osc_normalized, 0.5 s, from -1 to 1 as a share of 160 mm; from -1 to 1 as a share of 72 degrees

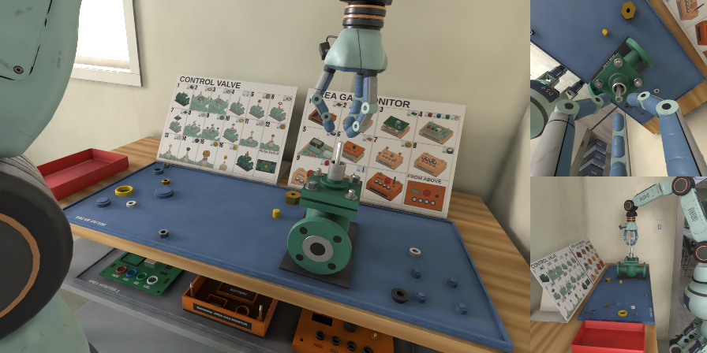R 411 -197 1119, 0 1 -100, 25 -97 -1, 29, tips 0 -22 146, 20 11 146, -19 11 146. Base. Camera -106 -242 1238, 86 30 -41, 36 -93 6

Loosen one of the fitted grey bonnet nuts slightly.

[0.203, -0.189, -0.299, -0.001, 0.005, -0.449, 0.59, 0.000, 0.000, 0.000, 0.000, 0.000, 0.000, 0.000, 0.000, 0.000, 0.000, 0.000, 0.000]
